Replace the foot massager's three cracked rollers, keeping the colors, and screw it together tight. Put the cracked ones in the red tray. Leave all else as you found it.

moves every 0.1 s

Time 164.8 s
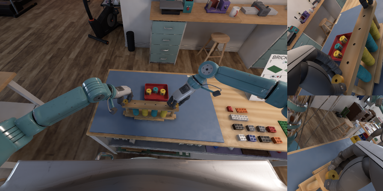C556 R542631324501600500404501474018t515530624i523561625m506565625e611564285 L476631328499600500429500430018t516469624i523438624m507434625e400585270 E500556

R502501501501550500500 L500500501499550499500
R502501500501547500500e519503473 L501500501500546499500
R501501499501545500500e511518471 L501500500500545499500
R501501499500545500500e502532468 L501500500499546500500
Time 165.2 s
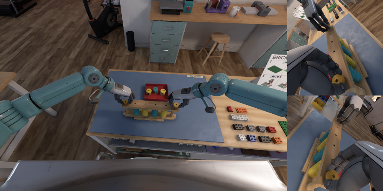C556 R542631324501600500409501542018t515530624i523561625m506565625e619566273 L476631328500600500400500491018t517469624i523438624m507435625e401577280 E500556

R502501500501547500500e493540469 L502500501500548500500t497483495
R503501501501551500500 L502500501500551500500
R503501501501556499500 L502500500500555500500
R503501502500559499500 L503500500500559500500e552482531
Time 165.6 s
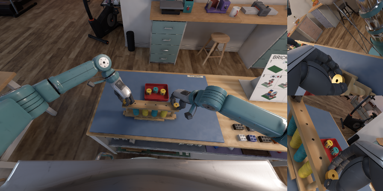C556 R541630324500600499460500592018t515530624i523561625m506565625e614582263 L476631328500600501420500560018t518470624i523438624m507436624e415573291 E500556

R503500501500560499500 L503500500500560500500
R503500501500561499500 L503500500500560501500t496483494
R503500501500561499500 L504500500500561501500
R503500499500549499500t499509498i499495499m500495499 L504500500499549501500t497492498i500502500m500504499
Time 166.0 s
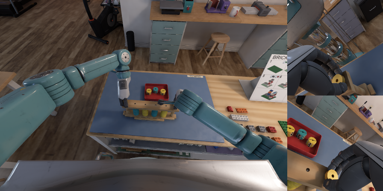C556 R542631325499600499535501593018t517530624i523561625m506564625e591599264 L475631328501600501484500599018t518469624i523438624m507436624e436566300 E500556

R502500499500528499500t500501500i500501500m500501500 L504500499499529501500t500501500i500501500m500501500
R502500499500511499500t499500500m500502500 L504500499500512501500i500500499m500500499
Rt500499500i500502500m500502500 L503500499501504501500t499502500i499499499m500499499
Rt499499499i500502500m500503500 Lt499502500i499498500m500498500
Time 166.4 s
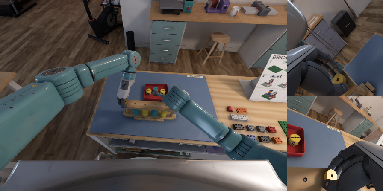C556 R542630325500600500568500574022t517527624i524563625m506566625e583601265 L476631328501600500521500598022t519471624i524436624m507434624e441565301 E500556

Rt499498499i500503500m500503500 Lt499503500i499498500m500497500
Rt499494500i500510500m500507500 Lt498508500i500493500m500494500
Rt498493500i500510500m500505500 Lt497507500i500492500m500495500
Ri500506500 Li501493501m500496501
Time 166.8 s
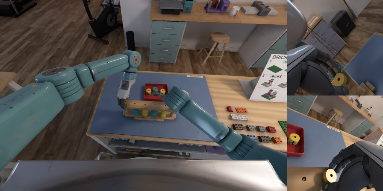C556 R542631325500600500567500574031t516524624i524569625m506570625e583601265 L476631328500600500521500598030t518476624i523431625m507430624e441565301 E500556

Rt499498500 Lt498502500i500497501
hold
Li500501500
Rt500501500
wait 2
R499498501500475500500 L500498500500475500500e484500500
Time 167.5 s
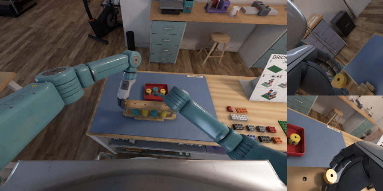C556 R542630325500600500564500577037t515521624i524573625m506572625e583601265 L476631328500600500518500598038t515480624i524427625m507427625e441565301 E500556

R499495501500451500500 L500495500500451500500
R500496499500440500500e562470492 L499495500500440500500
R500498499500439500500e560462494 L499498500500439500500
R499500499500439500500 L499500500500439499500
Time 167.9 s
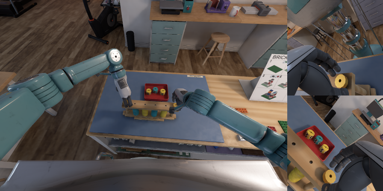C556 R542629325501600500484500599037t515521624i524573625m506572625e605590263 L476629328499600500437499578038t515480624i524427625m507427625e424568297 E500556

R499499499499440501500 L499500500500440499500
R500499500499444501500 L499500500500444499500
R501498501500450502500e518465517 L500499500500449499500e460505474
R500499501500453502500e509468522 L500500500500452499500
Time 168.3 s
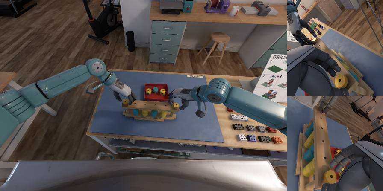C556 R541629324501600500419501558037t515521624i524573625m506572625e618574267 L476629328499600500400499510038t515480624i524427625m507427625e404573285 E500556

R500500501500453501500e501470528 L500500499500454499500e474507475
R500499502500453501500 L501500499500454499500e486522470
R500499502500451501500 L501500500500451499500e499536465
R500500500500447500500 L499500501500447500500
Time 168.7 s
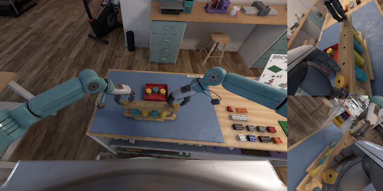C556 R542629325501600500400501501037t515521624i524573625m506572625e615567278 L476629328500600500412500452038t515480624i524427625m507427625e398581273 E500556

R499500500500444500500 L499500501500443500500e518534474
R499499500499441500500 L500500502501441500500
R499500500500439500500e456495537 L500500502501439500500
R499500500500439500500i500499500 L499500501501438501500m500501500
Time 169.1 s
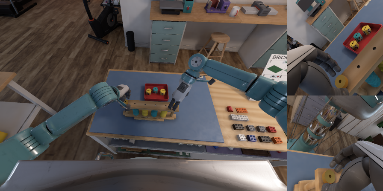C556 R541629325499600500442500419037t515521624i524573625m506572625e599567292 L476629329501600500489500401038t515480624i524427625m507427625e410595264 E500556

R500501501500439499500t500505500i500495500m500494500e455489530 L499501500500438501500t500494500i500506500m500505500
R500502501501439499500t500510500m500491500 L500502500500439501500t500490500i500510500
R501503501501455499500i500495500m500496500 L501503499500455501500i500505500m500505500
R501504500500478498500t500503500i500495500m500495500 L501503499500478501500t500501500i500506500m500505500
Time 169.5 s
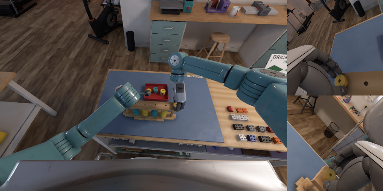C556 R541630325499600500507500400024t515527624i524568625m506566625e583564301 L475630329501600501556500417026t514474625i524434625m507432625e434603264 E500556

Rt500496500i500495500 L500503500m500505500
R499502500t500503499i500498499m500497499 L500502500499500501500t501494498i500503499m500502499
Rt501512497i499496498m500495498 L501501500t501485497i499505498m499504498
Rt502520495i499493498m500492497 Lt502480495i499507497m499505497
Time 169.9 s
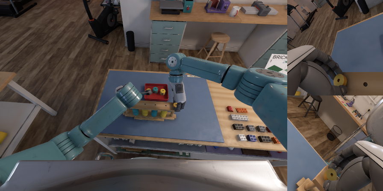C556 R541630325500600500513500401021t515528624i524565625m506564625e581564302 L475630328500600500560500420021t515473624i524437625m506436624e435603264 E500556

R500500500500516500500i499493498 L500500500500515500500t501489498i499505499m500502499e482497501
R500500500500539500500i499492498m499491497 L499500501500539500500t501489498i499506499m500503499
R500501500500555500500t501517495i498491498e536506482 L499500501500555500500t501487497m500504499
R500501500500560500500 L500501500500560500500t501484496i499507498m500505498
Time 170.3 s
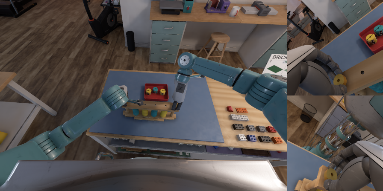C556 R541631325501600500455501411019t515529624i524564625m506563625e589566298 L475630329500600500506500400020t515472624i524438625m506437624e421601264 E500556

R500500500500560501500 L500501500500561500500t501482495i499508497m500505498
R499501500501560501500e546503466 L499501500500562500500t501482494m500506497e450465514
R499501500500558500500 L499501500499559499500
R499501500500555500500 L499501500499555499500
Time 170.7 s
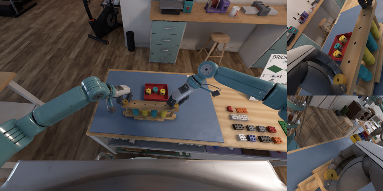C556 R541631325501600500406501466019t515529624i523563625m506563625e608567285 L475631328499600500435499424019t515471624i524437625m506436624e401588268 E500556

R499501501500552501500 L499500500500553499500i498509497
R499501500501549501500 L499500501500550499500
R498501500501546501500e513510473 L499500501499547499500
R498501500500546501500e503529468 L499500501499548500500
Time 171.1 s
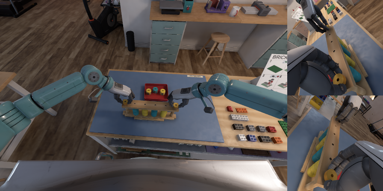C556 R541631325500600500410500544019t514528624i523563625m506563625e618567274 L475631329500600500400500494019t516471624i523437625m506436624e400578278 E500556

R498500500500548500500t503519494i499494498e490545465 L499500501500550500500
R499501501500552499500e480549469 L500500501500552500500
R499501501501557500500 L500500501500556500500
R499501501501560500500 L500500500500559500500e550482532
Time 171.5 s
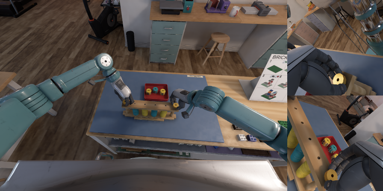C556 R541631325500600499467500594019t513528624i523563625m506563625e612585262 L475631329500600501425500566019t516471624i523437625m506436624e415574291 E500556

R499501501500561499500 L500500500499560500500t500484495
R499500501500561499500 L500500501499561501500
R500500501500561499500 L500500500500561501500e550483515
R499500500500553499500t503512497i500496499m500495498 L500500500500553501500t500490498i499506499m500504499e536482510
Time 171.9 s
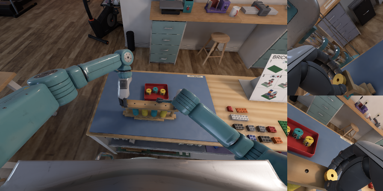C556 R541631325499600500551501586019t513529624i523563625m506563625e589601261 L475631329501600500502500600019t515471624i523437625m506436624e436566300 E500556

R499500500500533499500t500502500i500499500m500499500 L500500500500533501500t500498500i500501500m500501500
R499500500500515499500t500499500i500501500m500501500 L500500500500514501500t500501500i500499500m500499500
Rt500498500i499501500m500501500 L500500500500504500500t500501500i500498500m500498500
Rt501498500i500502500m500502500 L500500500500501500500t500501500i500498500m500498500
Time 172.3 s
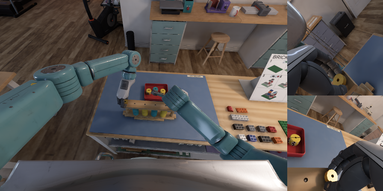C556 R541630325499600500568500573023t513527624i523564625m506565625e579604262 L475630329500600500523500597023t515473624i523435625m506435624e441563302 E500556

Rt501498500i500503500m500502500 Lt500502500i500497500m500497500
Rt501494500i500507500m500507500 Lt500506500i500494500m500494500
Rt501495500i500507500 Li500494500
Rt501496500m501505500 Li500495500m500496501
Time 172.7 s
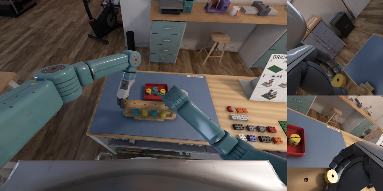C556 R541630325500600500568500573035t514521624i523571625m506572625e579604262 L475630328500600500523500597034t515478624i523429625m506429624e441563302 E500556

Rt501499500 Lm500498501
hold
R501501500t501500500
hold
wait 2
